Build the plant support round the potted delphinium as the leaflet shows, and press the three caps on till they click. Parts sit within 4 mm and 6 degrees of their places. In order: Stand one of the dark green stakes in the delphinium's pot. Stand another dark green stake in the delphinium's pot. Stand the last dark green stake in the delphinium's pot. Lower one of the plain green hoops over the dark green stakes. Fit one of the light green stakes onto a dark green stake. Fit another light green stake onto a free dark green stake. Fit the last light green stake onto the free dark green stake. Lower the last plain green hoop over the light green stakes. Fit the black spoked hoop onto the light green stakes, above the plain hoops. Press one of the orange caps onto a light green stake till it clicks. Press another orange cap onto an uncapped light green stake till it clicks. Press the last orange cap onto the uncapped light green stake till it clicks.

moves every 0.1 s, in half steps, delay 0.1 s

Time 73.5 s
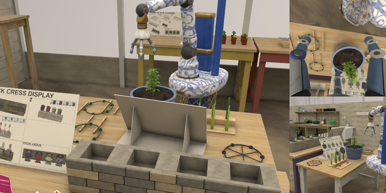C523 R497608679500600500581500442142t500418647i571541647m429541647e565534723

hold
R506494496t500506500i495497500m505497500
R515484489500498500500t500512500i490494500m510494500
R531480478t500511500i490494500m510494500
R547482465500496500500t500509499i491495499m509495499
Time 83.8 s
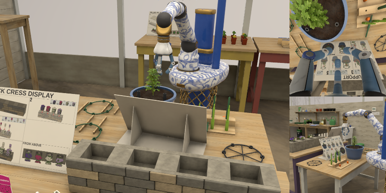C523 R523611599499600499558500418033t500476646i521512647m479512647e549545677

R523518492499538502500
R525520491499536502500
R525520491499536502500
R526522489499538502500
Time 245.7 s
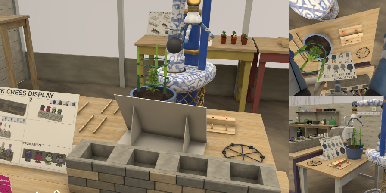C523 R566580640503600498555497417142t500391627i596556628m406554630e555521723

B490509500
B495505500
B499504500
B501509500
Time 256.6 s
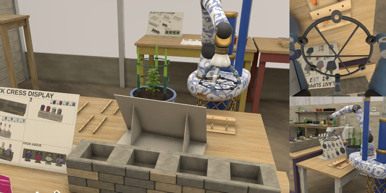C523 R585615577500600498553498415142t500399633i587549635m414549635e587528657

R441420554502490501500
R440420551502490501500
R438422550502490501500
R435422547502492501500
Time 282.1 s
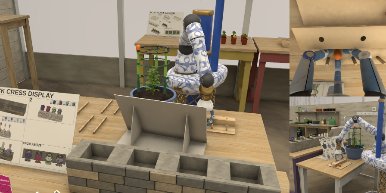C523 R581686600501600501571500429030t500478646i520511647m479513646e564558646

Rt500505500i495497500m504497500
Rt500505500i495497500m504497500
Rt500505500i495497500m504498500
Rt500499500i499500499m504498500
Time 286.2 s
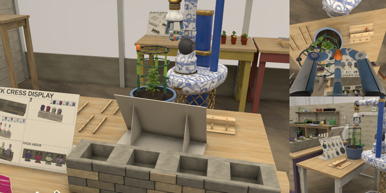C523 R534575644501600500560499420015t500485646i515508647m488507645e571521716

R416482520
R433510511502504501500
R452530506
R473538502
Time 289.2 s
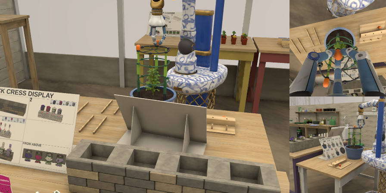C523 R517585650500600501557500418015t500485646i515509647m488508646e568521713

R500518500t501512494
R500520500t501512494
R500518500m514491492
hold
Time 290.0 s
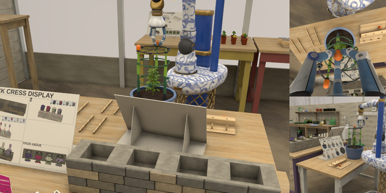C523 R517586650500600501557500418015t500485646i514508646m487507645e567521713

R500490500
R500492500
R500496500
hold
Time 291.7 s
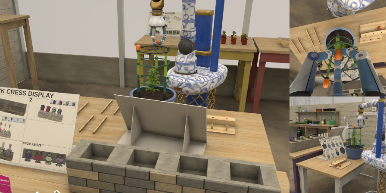C523 R517585650500600501557500418018t500483647i516509647m486507646e568521713

R500466500t500498499i502501499m498501499
R504450500500502500500t500494500i505502500m495503500
R510442497500504500500t500488500i510505500m489507500
R527452492500510500500t500489500i509505500
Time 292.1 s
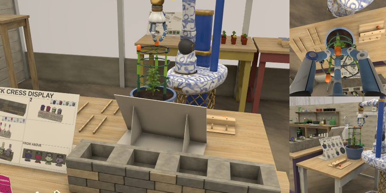C523 R517579650500600501557500418023t500481646i518510646m484509645e568521713

R545470484500518500500m492505501
R568494476501524498500t500497500
R585514472501526498500
R593532469500526500500
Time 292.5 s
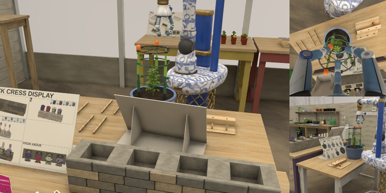C523 R528572645500600501545500411045t500470646i526515646m474515647e570521715

R595542470500524500500
R595550470500524500500
R593554469498522499500
R590556470498522499500
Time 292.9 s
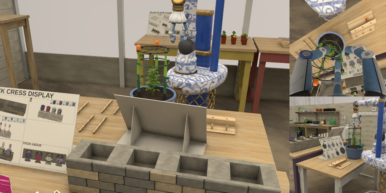C523 R546580640500600501530501405045t500469646i527515646m473515647e572521716

R589558472499522497500
R588562471499520497500
R586564470499520497500
R583566471498520499500
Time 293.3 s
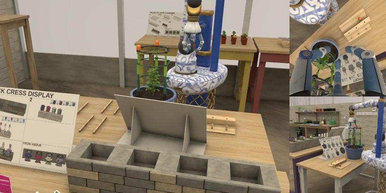C523 R567594632500600501513501401045t500469646i527515646m473515647e571521712

R582570473498520499500
R580574472498518499500
R576576473499518497500
R573580474499518497500
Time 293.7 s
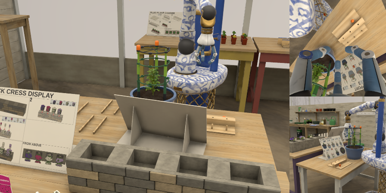C523 R582607627499600501500501400045t500469646i527515646m473515647e569521704

R571582475498518499500
R566588477496516498500
R558592479496514498500
R553596481499514497500
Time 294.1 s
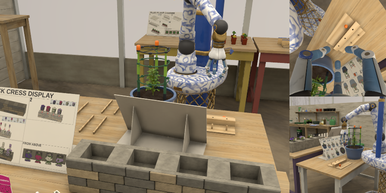C523 R597625622499600501487501401045t500469646i527515646m473515647e568525688

R546598482499514497500
R539602484498512499500
R533606488498510499500
R523608490498506499500
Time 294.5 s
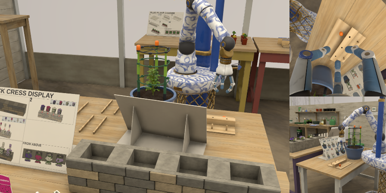C523 R608648618500600502476501403045t500469646i527515646m473515647e573536668

R516606492
R510596496
R506582496496500498500
R501562498
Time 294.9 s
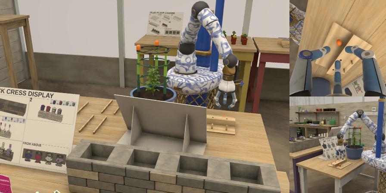C523 R612667617500600502474501403045t500469646i527515646m473515647e577544658

R498544499
R498524499
R498508499500500500500
hold
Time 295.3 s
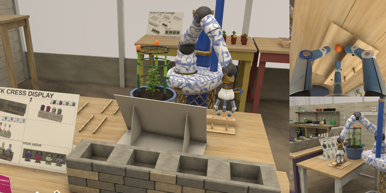C523 R612677617500600500474500403045t500469646i527515646m473515647e580549654

hold
R501508498t500502500i498499500m503499500
R502520496t500504500i496498500m505497500
R502530496t500504500
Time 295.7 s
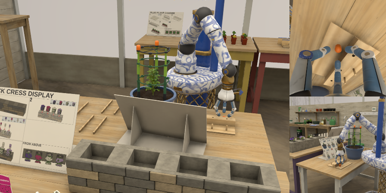C523 R612679617500600501474501403043t500470646i526515646m474515647e580549653

R500534500t500504500i496498500m505497500
R498532499t500504500i496500500m505498500
R499532497t500504500i496501501m505500500
R498520495t500504500i496502501m505500500
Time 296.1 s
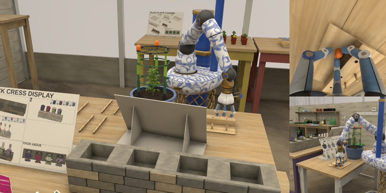C523 R613685617500600500474500403027t500476646i520506645m481508646e583554650

Rt500504500i496503501m505501500
Rt500504500i495503501m505501501
Rt500504501i494503501m505501501
Rt500504500i494502500m505500500
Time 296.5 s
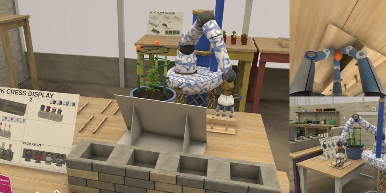C523 R613686617500600500474500403021t500480646i518504646m484506646e583554650

Rt500505500i499505500m501503500
R497502497t500506500
R497486497t500503499i492502498m507500498
R498466495t500507496i486497495m513495494
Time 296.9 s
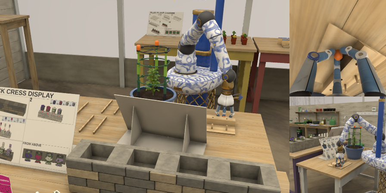C523 R612685617500600501474501403017t500484647i517505646m485507647e583554650

R497440497t500511493i480493490m519491489
R494422500i481492490m519491489
R488404502500498500500
R480392501e457444552
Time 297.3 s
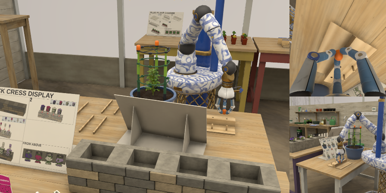C523 R611672616500600500474500403015t500486645i516506646m486506646e579547655

R472388499502496501500
R466390499502496501500
R460392499502496501500
R452394500502496501500
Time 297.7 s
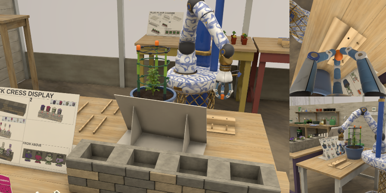C523 R606649616500600500477500403015t500486645i516506646m486506646e571535667

R444398499502494501500
R438402498502494501500
R432404496502494501500
R430408497502494501500
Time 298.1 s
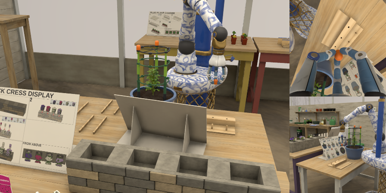C523 R592625616501600500481500402015t500486645i516506646m486506646e566526685

R426410496502494501500
R422414496502494501500t500509496m519492490
R419416497502494501500
R415418496501494503500
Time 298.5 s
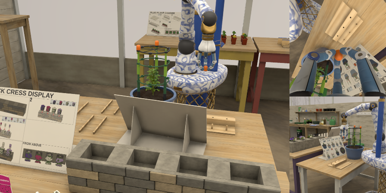C523 R576607615501600500485500401015t500485646i516505646m486506646e564523694

R413420497501492503500
R411422496502492501500
R409426495502494501500
R409428495502494501500
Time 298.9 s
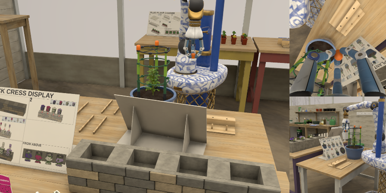C523 R558590614501600500491500400015t500485646i516505646m486506646e562523696

R407430494502492501500
R405434496502492501500
R406444496499492502500
R411456496499492502500
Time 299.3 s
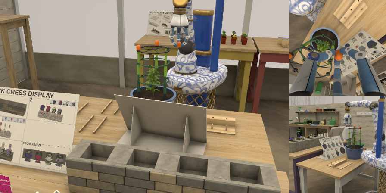C523 R541578614501600500496500400015t500485646i516505646m486506646e558524694

R426478496
R443500496502496501500
R467520497
R485528500
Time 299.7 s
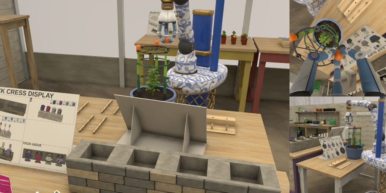C523 R526576613501600501500501400015t500485646i516505646m486506646e552526689

R496520500
Rt500509496m518493490
hold
hold
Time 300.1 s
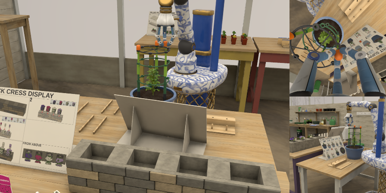C523 R526578613500600501500501400015t500485646i516505646m486506646e552526690

R500500500
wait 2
R503504503
R506508507
R507514509499500497500
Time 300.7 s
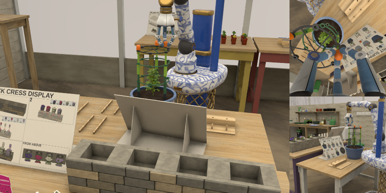C523 R526579614500600501500501400015t500485646i516505646m487506646e552526690

R506516507
R503514503i481492489m519493490
R500508500
R496506498
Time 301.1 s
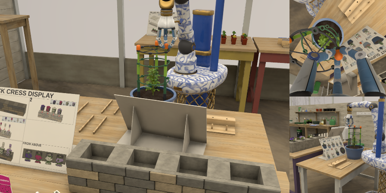C523 R527582615501600500500500400015t500485646i516505646m487506646e553525692

R496508498
R498510499
R500508500
R500506500
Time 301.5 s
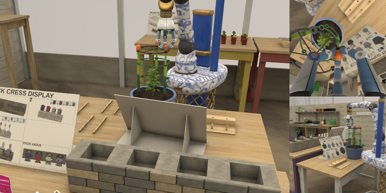C523 R527584615501600500500500400015t500485646i517504646m487507646e553525692

R500502500i480494490m517491490
hold
hold
hold
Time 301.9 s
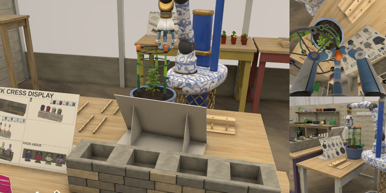C523 R527584615501600500500500400015t500485646i516504646m487506646e553525692

R500506500
R500514500
R500516500
R500518500
